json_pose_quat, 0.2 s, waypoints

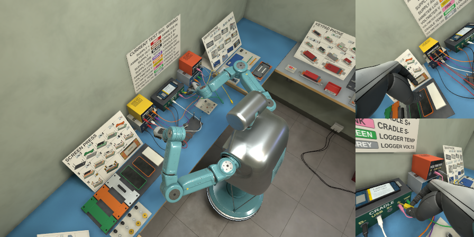R 621 -156 118, 49 26 -83, 47 -88 -1, 1, tips 17 34 124, 16 56 125, 6 45 62. L 469 309 305, 1 -3 -100, -100 -7 0, 11, tips 15 -28 125, 15 -66 125, 6 -43 74. Base. Camera 38 742 1474, 32 -43 -85, -81 -59 -1
{"right": {"position": [0.621, -0.156, 0.118], "rotation": [0.073, -0.930, -0.230, -0.279], "gripper": 0.001, "thumb": [0.017, 0.034, 0.124], "index": [0.016, 0.056, 0.125], "middle": [0.006, 0.045, 0.062]}, "left": {"position": [0.469, 0.309, 0.305], "rotation": [0.009, 0.731, -0.682, 0.013], "gripper": 0.011, "thumb": [0.015, -0.028, 0.125], "index": [0.015, -0.066, 0.125], "middle": [0.006, -0.043, 0.074]}, "base": [0.000, 0.000, 0.000]}

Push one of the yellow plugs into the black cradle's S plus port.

{"right": {"position": [0.626, -0.142, 0.092], "rotation": [0.049, -0.946, -0.159, -0.278], "thumb": [0.018, 0.042, 0.122], "index": [0.018, 0.047, 0.123], "middle": [0.006, 0.045, 0.063]}, "left": {"rotation": [0.010, 0.731, -0.682, 0.016], "gripper": 0.012, "thumb": [0.014, -0.028, 0.124], "index": [0.014, -0.065, 0.125]}, "base": [0.000, -0.001, 0.000]}
